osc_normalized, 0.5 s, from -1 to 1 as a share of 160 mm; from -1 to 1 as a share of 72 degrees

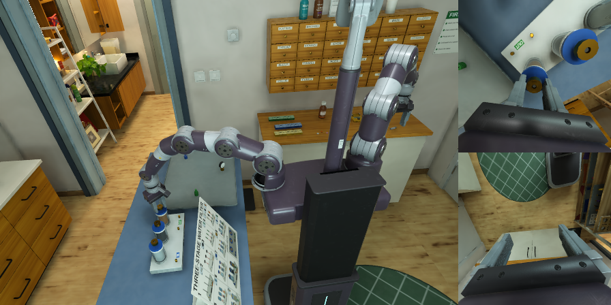R 298 -420 427, 0 0 -100, 0 100 0, 94. L 215 707 149, 0 -1 -100, -64 77 -1, 35. Base. Camera -720 404 1111, 81 -5 -59, -10 -99 -6

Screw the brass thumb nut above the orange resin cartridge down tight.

[0.000, 0.000, 0.000, 0.000, 0.000, 0.000, -1.00, -0.001, -0.010, -0.001, 0.002, 0.008, 0.782, 0.25, 0.000, 0.000, 0.000]
